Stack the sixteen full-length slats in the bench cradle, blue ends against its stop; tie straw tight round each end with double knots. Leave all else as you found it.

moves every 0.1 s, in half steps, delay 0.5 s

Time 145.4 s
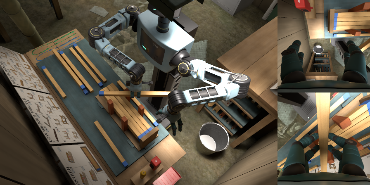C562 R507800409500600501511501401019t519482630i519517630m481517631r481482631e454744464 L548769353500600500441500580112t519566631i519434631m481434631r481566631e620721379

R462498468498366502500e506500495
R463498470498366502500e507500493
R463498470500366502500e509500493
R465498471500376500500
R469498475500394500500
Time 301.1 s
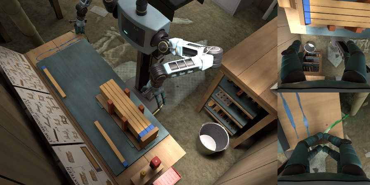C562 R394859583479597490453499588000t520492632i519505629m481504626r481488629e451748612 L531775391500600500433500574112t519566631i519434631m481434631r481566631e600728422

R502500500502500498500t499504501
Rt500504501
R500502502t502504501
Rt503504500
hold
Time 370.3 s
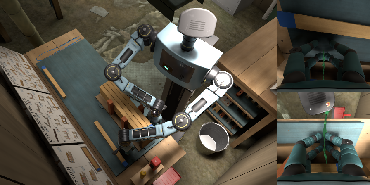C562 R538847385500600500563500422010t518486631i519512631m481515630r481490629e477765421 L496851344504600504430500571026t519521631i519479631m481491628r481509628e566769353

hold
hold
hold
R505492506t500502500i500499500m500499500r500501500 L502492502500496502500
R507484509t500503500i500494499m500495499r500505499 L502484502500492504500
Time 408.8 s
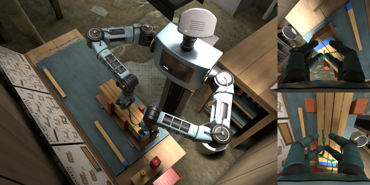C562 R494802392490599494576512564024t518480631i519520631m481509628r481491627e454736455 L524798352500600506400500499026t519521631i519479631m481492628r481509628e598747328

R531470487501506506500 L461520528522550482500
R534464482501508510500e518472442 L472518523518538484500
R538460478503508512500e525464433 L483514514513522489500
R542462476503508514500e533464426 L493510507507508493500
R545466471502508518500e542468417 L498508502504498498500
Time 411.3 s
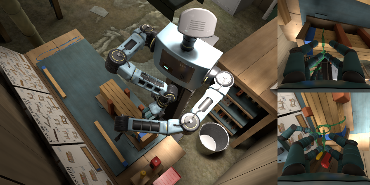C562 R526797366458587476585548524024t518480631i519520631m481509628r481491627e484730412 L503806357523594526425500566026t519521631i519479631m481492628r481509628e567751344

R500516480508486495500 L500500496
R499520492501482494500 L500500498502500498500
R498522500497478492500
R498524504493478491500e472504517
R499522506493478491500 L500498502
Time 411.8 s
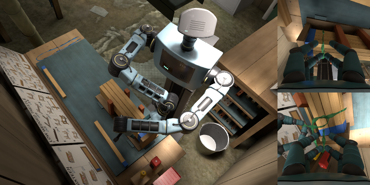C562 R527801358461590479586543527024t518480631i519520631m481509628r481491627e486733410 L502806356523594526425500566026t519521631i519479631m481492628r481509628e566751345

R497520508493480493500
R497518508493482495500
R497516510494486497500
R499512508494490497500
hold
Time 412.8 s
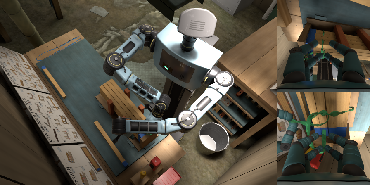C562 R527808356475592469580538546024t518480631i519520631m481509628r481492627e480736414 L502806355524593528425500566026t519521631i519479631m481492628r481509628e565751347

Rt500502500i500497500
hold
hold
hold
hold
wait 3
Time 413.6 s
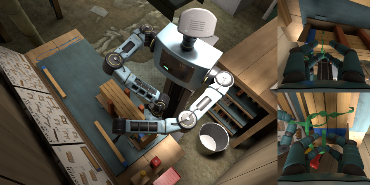C562 R527809357476592468580537547021t518481631i519518631m481509628r481492627e479736415 L502806355524593528425500566026t519521631i519479631m481492628r481509628e565751347

hold
hold
hold
R502500500
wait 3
R502498504500496500500 L504500502
R500500504500494500500
R499500506500490500500 L504500500
R499502508500488500500 L506500497
R497502510500490502500 L506500495
R495502511502494502500 L508500495
R493502513504496504500 L508500495
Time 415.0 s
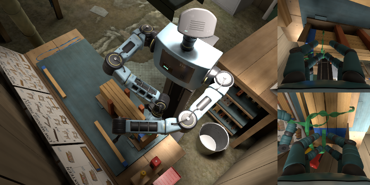C562 R527809357476592468580537547019t518482631i519517631m481509628r481492627e479736414 L502806355524593528425500566026t519521631i519479631m481492628r481509628e565751347

R493502513507498505500 L508500495
R491502515509500507500 L508500495
R491500513511502507500 L508500497
R493500511509502507500
R495500509507502505500 L506500499
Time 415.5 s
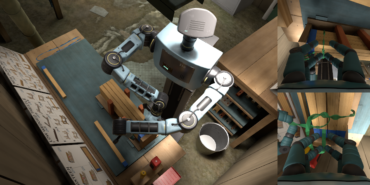C562 R526809358478592466576538552019t518482631i519517631m481509628r481492627e477736416 L503807354524593528425500566026t519521631i519479631m481492628r481509628e566751346

R497500506504500504500
hold
hold
hold
R502500502502502502500 L500504502
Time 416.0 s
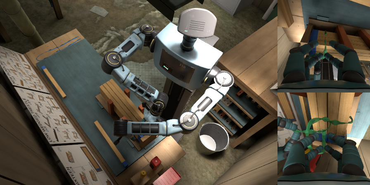C562 R524810360474592472575538555019t518482631i519517631m481509628r481492627e478735416 L504807353524593528425500566026t519521631i519479631m481492628r481509628e567751345

R502500502504504504500 L500508500
R502500502507508507500 L500516500
R502500502509510509500 L502522498
R500500500509510507500 L502522498
R500500502511508505500 L502520498500500500500
R498498502508508503500 L504512498
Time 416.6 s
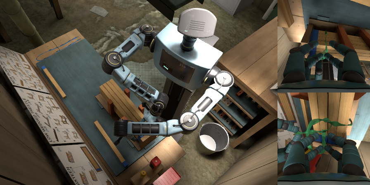C562 R524810361473593474574538555019t518482631i519517631m481509628r481492627e478735415 L504807353524593528425500566026t519521631i519479631m481492628r481509628e567752345

R494498505508506499500 L504506498
R493498507506504497500 L508500497
R489498509505504493500 L508498497
R489498511503504494500 L510498497
R489496511503504492500 L510498497
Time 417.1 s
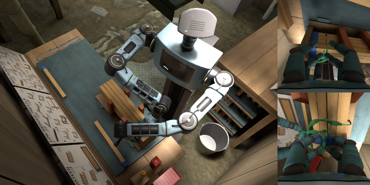C562 R524810361467593482576537553019t518482631i519517631m481509628r481492627e482736412 L504811352525593528425500566026t519521631i519479631m481492628r481509628e566753346

R489496509505504489500
R491496507507504487500 L508498501502500500500
R490498505507504485500 L508498503502500498500
R490498503508504483500 L509498505504500496500
R492498503506504483500 L509498507504500496500
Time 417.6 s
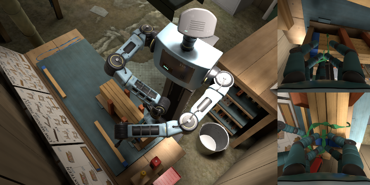C562 R522810362469594486578534552019t518482631i519517631m481509628r481492627e481736413 L505812351525593528425500566026t519521631i519479631m481492628r481509628e567754345

R494498501507504485500 L507498507
L505498506504500498500
hold
hold
L502498502500500500500
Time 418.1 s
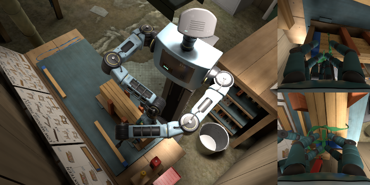C562 R520810363477597491582524551019t518482631i519517631m481509628r481492627e477737416 L506812351525592529425500566026t519521631i519479631m481492628r481509628e568754345

hold
hold
Ri500494500
hold
hold
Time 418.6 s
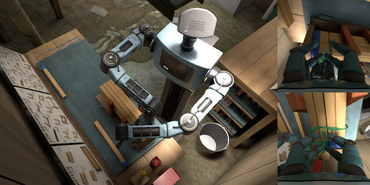C562 R519810363483598494585517550019t518482631i519517631m481509628r481492627e475738418 L506811352527591531425500566026t519521631i519479631m481492628r481509628e567754345

hold
hold
hold
hold
hold
hold
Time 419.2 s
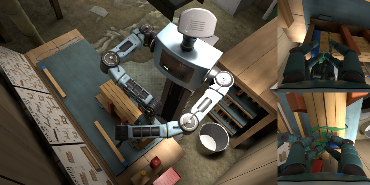C562 R519810363483598494585517550013t518482631i519511631m481509628r481492627e475738418 L506811352527591531425500566026t519521631i519479631m481492628r481509628e567754345

R498500504493500493500
R497502506484500484500
R493504509473500471500
R491506511464500461500e426524584
R491506513459502456500e427526596
R491506513457502456500e434534603 L502498504
R493506511456502460500
R495504509454504465500 L504496502
R497504508452504467500
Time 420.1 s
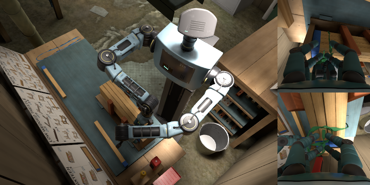C562 R519810363493599485586514549013t518482631i519511631m481509628r481492627e470739422 L507811351527591531425500566026t519521631i519479631m481492628r481509628e567754345

R499504508455506470500 L502498500
R499502506461504476500
R501500506472504481500
R500500504483502488500
hold
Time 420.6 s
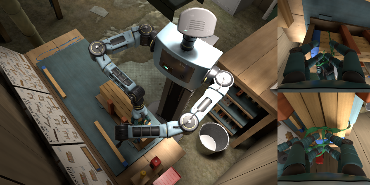C562 R517811364518588456589504545013t518482631i519511631m481509628r481492627e458746442 L506811352527591531425500566026t519521631i519479631m481492628r481509628e568754345

L504498502
hold
hold
hold
hold
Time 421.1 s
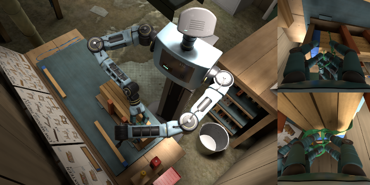C562 R517811365529572437591500542013t518482631i519511631m481509628r481492627e454754457 L506811352527591531425500566026t519521631i519479631m481492628r481509628e567754345

L504498500
L506498499
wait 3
Rt500509500i500490496
Rt500514498i500489495
Ri500490495
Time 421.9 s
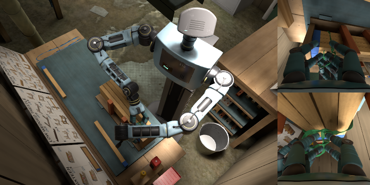C562 R517812365529572437591500542013t518482631i519511631m481509628r481492627e454754457 L506811352527591531425500566026t519521631i519479631m481492628r481509628e567753345

Rt500510497
Rt500514495
Rt500517493
Rt500511495
Rt500514493
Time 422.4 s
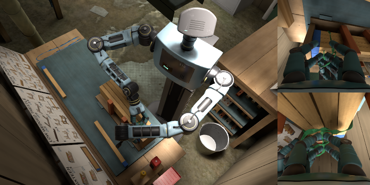C562 R517812365529572437591500542001t518489631i519506629m481509628r481492627e454754457 L506811351527591531425500566026t519521631i519479631m481492628r481509628e568753345

Rt501516490
Rt501518489
Rt500515491
Rt500508496
Rt499500500
Rt500498502
Rt500499501
hold
R504500500
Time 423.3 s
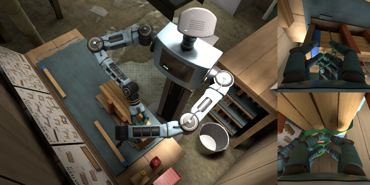C562 R517812365529572437591500542000t519498628i519511630m481509628r481492627e454754457 L506811351527591531425500566026t519521631i519479631m481492628r481509628e568753345

Rt500501500
hold
hold
Rt500490501i500505502
hold
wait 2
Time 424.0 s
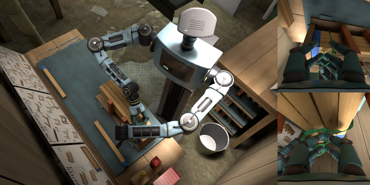C562 R517812365529572437591500542000t519495630i519507629m481509628r481492627e454755457 L506811351527591531425500566026t519521631i519479631m481492628r481509628e568753345

Ri500503500
Ri500503501
Ri500504501
Ri500504501
hold
Ri500502501
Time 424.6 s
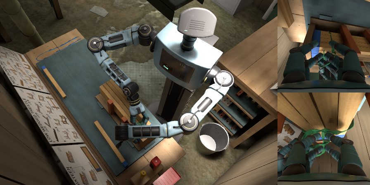C562 R517812365529572437591500542011t519485631i519512631m481509628r481492627e454755457 L506811351527591531425500566026t519521631i519479631m481492628r481509628e568753345

Ri500501501
Ri500499501
Ri500498500
Ri500497500
R502500502496500498500i500496499
R502502502490500497500
R502502502485500493500i500497498
R502502502481500492500i500499498
R502502502483500494500i500502499
R502502502i500504500
Ri500504501
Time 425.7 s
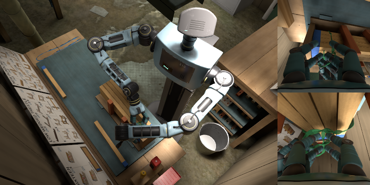C562 R517812365530571436591500542010t519485631i519511631m481509628r481492627e454755457 L507811351527591531425500566026t519521631i519479631m481492628r481509628e568753345

Rt500499501i500506503
Ri500505503
Rt500498502i500504503
Rt500507500i500493498
Rt500515497i500488495
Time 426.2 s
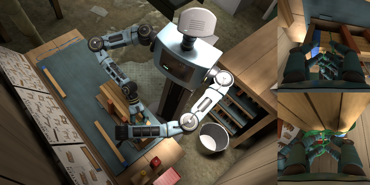C562 R517812365532563430591500542009t519485631i519511629m481509628r481492627e454758462 L506811352527591531425500566026t519521631i519479631m481492628r481509628e568753345

Rt500517496i500488495
hold
Rt500514495
Ri500487494
hold
hold
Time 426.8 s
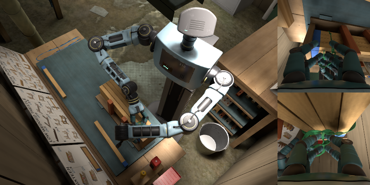C562 R517812365532563429591500542006t519488633i519510630m481509628r481492627e454759462 L506811352527591531425500566026t519521631i519479631m481492628r481509628e568753345

hold
hold
R506500499
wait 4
Rt500490500i500503500
Rt500488499i500504500
Rt500490498i500506500
Rt500487499i500504501
Rt500489501i500504501
R500500500t500491504i500502502
Rt500503504i500500502
Ri500497502
